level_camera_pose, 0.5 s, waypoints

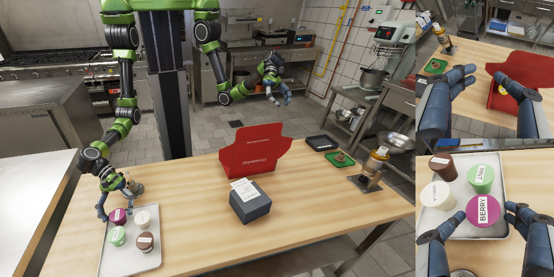R -342 633 410, 22 68 -70, -95 0 -31, 66, tips 0 -42 146, 12 41 147, -12 41 146. L 325 364 778, 32 58 -75, -92 0 -39, 30, tips 0 24 146, 12 -23 146, -12 -23 146. Base. Camera 672, -1 58 81, 100 1 0
R414658353522568430405500469066t500500500i500500500m500500500 L581591444532558425408500461030t500500500i500500500m500500500 B500500500

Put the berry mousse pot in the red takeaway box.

R414658353522568430405500469056t500505500i500495500m500495500 L581591445532558425408500461030i500500501m500500501
